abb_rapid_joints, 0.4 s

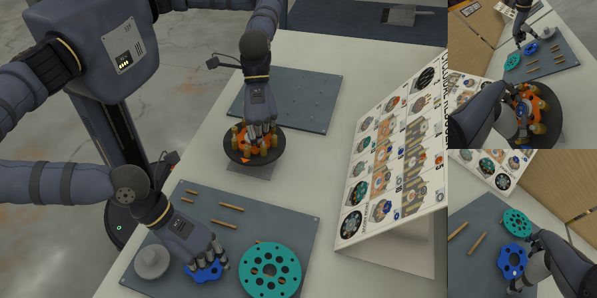R joints 111 68 -122 105 69 -46 44, 569 -347 47, 0 0 -100, 100 7 0, 69, tips 15 -11 124, 15 104 124, 6 44 74, -10 40 66, -22 39 60. L joints 85 27 -84 101 76 -59 17, 522 -28 76, 0 0 -100, -52 85 0, 17, tips 17 -24 107, 17 -68 108, 6 -45 63, -10 -43 56, -22 -42 51. Torso joints 641. Base. Camera 830 -571 707, -41 55 -73, 85 51 -9
T_ROB_R: MoveAbsJ [111.4,67.5,-122.0,105.0,69.3,-46.3,43.7], vmax, fine, tool0;
T_ROB_R: g_MoveTo 69.3;
T_ROB_R: Set_thumb [15.5,-10.6,123.5];
T_ROB_R: Set_index [15.0,104.0,124.3];
T_ROB_R: Set_middle [6.3,43.5,74.3];
T_ROB_R: Set_ring [-10.0,40.5,65.8];
T_ROB_R: Set_little [-21.5,38.9,59.6];
T_ROB_L: MoveAbsJ [85.0,27.2,-83.8,100.5,76.4,-58.9,16.8], vmax, fine, tool0;
T_ROB_L: g_MoveTo 17.3;
T_ROB_L: Set_thumb [17.2,-23.9,106.9];
T_ROB_L: Set_index [17.1,-67.8,108.1];
T_ROB_L: Set_middle [6.4,-44.6,63.5];
T_ROB_L: Set_ring [-10.4,-42.9,56.5];
T_ROB_L: Set_little [-21.8,-41.8,51.2];
Set_torso [640.8];
Set_base [0.0,0.0,0.0];

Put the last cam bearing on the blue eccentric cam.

T_ROB_R: MoveAbsJ [108.6,67.0,-122.2,104.6,66.6,-44.2,45.8], vmax, fine, tool0;
T_ROB_R: g_MoveTo 69.1;
T_ROB_R: Set_thumb [15.5,-9.9,124.2];
T_ROB_R: Set_index [14.9,103.5,124.0];
T_ROB_R: Set_middle [6.3,43.5,74.4];
T_ROB_R: Set_ring [-10.1,40.6,65.8];
T_ROB_R: Set_little [-21.3,38.9,59.7];
T_ROB_L: MoveAbsJ [84.9,27.2,-83.9,100.5,76.4,-58.9,16.7], vmax, fine, tool0;
T_ROB_L: g_MoveTo 19.1;
T_ROB_L: Set_thumb [17.2,-21.9,106.9];
T_ROB_L: Set_index [17.1,-69.3,108.2];
T_ROB_L: Set_middle [6.4,-44.6,63.8];
T_ROB_L: Set_ring [-10.6,-43.1,56.2];
T_ROB_L: Set_little [-21.9,-41.7,51.9];
Set_base [0.1,0.0,0.0];
